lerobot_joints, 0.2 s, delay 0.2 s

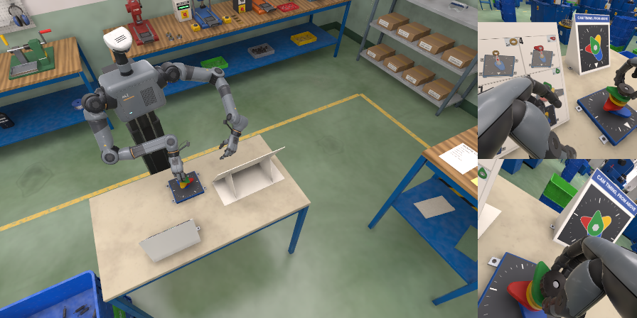R joints 23 18 -65 104 -9 -100 94, 459 2 130, 0 1 -100, 90 -43 -1, 39, tips 16 18 123, 26 74 125, 6 73 125, -14 43 57. L joints 12 69 -27 100 112 -52 -5, 489 268 172, -36 -56 -74, -90 41 12, 43, tips 17 -6 123, 27 -87 125, 6 -43 75, -13 -40 67. Torso joints 814. Base. Camera 1440 -241 1415, -53 35 -77, 59 81 -4
{"right_j1.pos": 22.7, "right_j2.pos": 17.7, "right_j3.pos": -65.2, "right_j4.pos": 104.1, "right_j5.pos": -9.0, "right_j6.pos": -99.5, "right_j7.pos": 94.2, "right_grip.pos": 41, "right_thumb_x.pos": 16.2, "right_thumb_y.pos": 17.7, "right_thumb_z.pos": 123.4, "right_index_x.pos": 26.0, "right_index_y.pos": 73.8, "right_index_z.pos": 124.8, "right_middle_x.pos": 5.6, "right_middle_y.pos": 73.4, "right_middle_z.pos": 124.5, "right_ring_x.pos": -13.5, "right_ring_y.pos": 42.6, "right_ring_z.pos": 56.6, "left_j1.pos": 11.7, "left_j2.pos": 69.4, "left_j3.pos": -26.5, "left_j4.pos": 99.5, "left_j5.pos": 111.9, "left_j6.pos": -52.4, "left_j7.pos": -5.4, "left_grip.pos": 44, "left_thumb_x.pos": 16.7, "left_thumb_y.pos": -6.0, "left_thumb_z.pos": 123.4, "left_index_x.pos": 27.2, "left_index_y.pos": -86.6, "left_index_z.pos": 124.8, "left_middle_x.pos": 5.6, "left_middle_y.pos": -43.4, "left_middle_z.pos": 74.6, "left_ring_x.pos": -13.1, "left_ring_y.pos": -40.0, "left_ring_z.pos": 66.7, "t1.pos": 814.4, "forward.pos": 0.0, "left.pos": 0.0, "turn_left.pos": 0.0}

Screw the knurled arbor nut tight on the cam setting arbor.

{"right_j1.pos": 22.9, "right_j2.pos": 12.2, "right_j3.pos": -63.7, "right_j4.pos": 99.5, "right_j5.pos": -10.5, "right_j6.pos": -106.2, "right_j7.pos": 100.5, "right_grip.pos": 26, "right_thumb_x.pos": 20.1, "right_thumb_y.pos": 39.8, "right_thumb_z.pos": 118.4, "right_index_x.pos": 25.1, "right_index_y.pos": 62.7, "right_index_z.pos": 122.7, "right_middle_x.pos": 5.6, "right_middle_y.pos": 63.2, "right_middle_z.pos": 121.6, "right_ring_x.pos": -13.4, "right_ring_y.pos": 42.7, "right_ring_z.pos": 56.5, "left_j1.pos": 11.6, "left_j2.pos": 69.3, "left_j3.pos": -26.4, "left_j4.pos": 99.4, "left_j5.pos": 112.1, "left_j6.pos": -52.5, "left_j7.pos": -5.6, "left_grip.pos": 44, "left_thumb_x.pos": 16.6, "left_thumb_y.pos": -5.5, "left_thumb_z.pos": 123.5, "left_index_x.pos": 27.7, "left_index_y.pos": -87.4, "left_index_z.pos": 124.8, "left_middle_x.pos": 5.6, "left_middle_y.pos": -43.5, "left_middle_z.pos": 74.7, "left_ring_x.pos": -13.1, "left_ring_y.pos": -40.0, "left_ring_z.pos": 66.8, "t1.pos": 814.3, "forward.pos": 0.1, "left.pos": 0.0, "turn_left.pos": 0.0}
